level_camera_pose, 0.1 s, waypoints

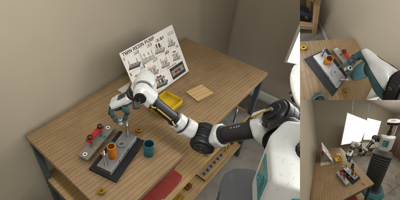R -126 862 848, -1 100 0, -99 -1 11, 10, tips 15 33 124, 23 56 125, 6 59 126, -10 42 58, -22 42 53. Base. Camera 1061, 0 66 75, 100 0 0
R468716462499600500401499511010t500500500i500500500m500500500r500500500l500500500 B500500500

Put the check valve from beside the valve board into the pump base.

R467716461500600500401500512000t500507498i499497500m500495498
